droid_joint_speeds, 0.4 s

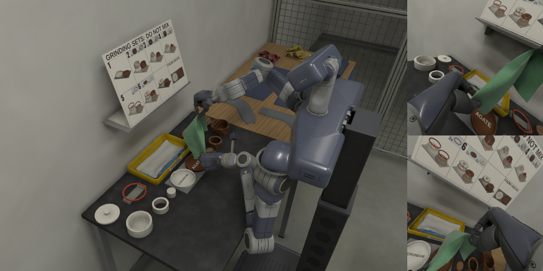R joints 20 100 -75 105 51 -103 89, 510 -46 337, 26 0 -97, 94 -22 25, 0, tips 14 34 124, 17 49 124, 7 45 62, -10 43 56, -22 42 51. L joints 67 6 -117 118 -47 -70 121, 456 10 166, 68 -55 -49, -65 -76 -4, 0, tips 15 -35 125, 17 -50 125, 6 -45 63, -10 -43 56, -22 -42 51. Torso joints 604. Base. Camera -92 982 1170, 38 -68 -63, -87 -49 1

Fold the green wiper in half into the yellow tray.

[0.17, -0.05, -0.02, 0.10, -0.03, 0.18, -0.05, 1.00, 0.000, 0.000, 0.000, 0.000, 0.000, 0.000, 0.000, 0.000, 0.000, 0.000, 0.000, 0.000, 0.000, 0.000, 0.000, 0.05, 0.10, 0.14, 0.07, 0.28, 0.09, -0.43, 1.00, 0.000, 0.000, 0.000, 0.000, 0.000, 0.000, 0.000, 0.000, 0.000, 0.000, 0.000, 0.000, 0.000, 0.000, 0.000, 0.000, 0.000, 0.000, 0.000]
